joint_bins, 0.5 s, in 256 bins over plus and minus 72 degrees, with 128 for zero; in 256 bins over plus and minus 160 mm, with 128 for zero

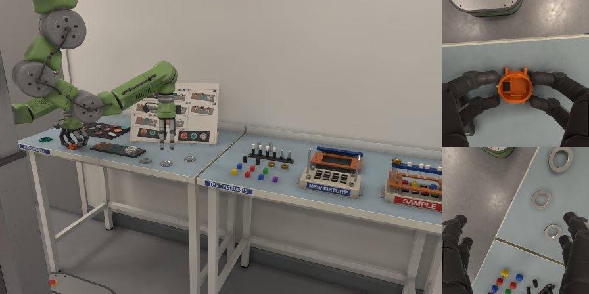R joints 30 -36 76 71 123 145 65, 372 -367 135, 0 0 -100, 89 46 0, 126, tips 18 -74 147, 18 74 147, -18 74 147, -18 -74 147. L joints -7 -13 25 89 135 127 47, 417 157 5, 0 0 -100, 9 100 0, 38, tips 19 27 130, 18 -28 131, -18 -28 131, -18 27 131. Torso joints 765. Base. Camera -781 -1063 612, 86 36 -36, 39 -92 1

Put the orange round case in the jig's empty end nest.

128 128 128 128 128 128 128 255 128 128 128 128 128 128 128 128 128 128 128 128 128 128 128 128 128 128 128 30 128 126 126 128 134 124 128 134 124 128 122 124 128 128 128 128
